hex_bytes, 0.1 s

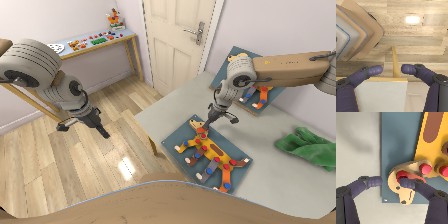R 213 503 289, -1 100 0, -73 -1 -68, 29, tips 0 -24 129, 0 21 128. L -269 431 217, 0 100 0, -71 0 70, 31, tips 0 24 130, 0 -23 131. Base. Head 0 53. Camera 554, 0 80 59, 100 0 0

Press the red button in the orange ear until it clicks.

7FF801822800800800BF680080080080080680C800800800800800800C10800800800800800800800800800800800
